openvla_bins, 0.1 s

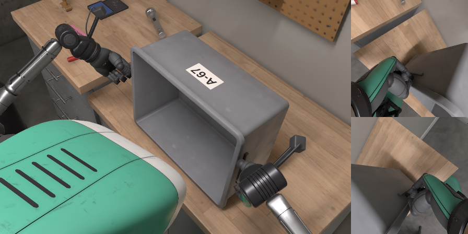R 149 115 821, -36 -29 89, 61 65 46, 0, tips 21 44 80, 17 48 125, 6 44 75, -10 40 66, -22 39 60. L -109 -112 1020, 80 61 3, -4 11 -99, 0, tips 21 -44 80, 17 -48 125, 6 -44 74, -10 -40 66, -22 -39 59. Camera 1749, 0 -65 -76

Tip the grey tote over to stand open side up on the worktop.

128 128 128 128 128 128 0 128 128 128 128 128 128 128 128 128 128 128 128 128 128 128 128 128 128 128 128 128 0 128 128 128 128 128 128 128 128 128 128 128 128 128 128 128
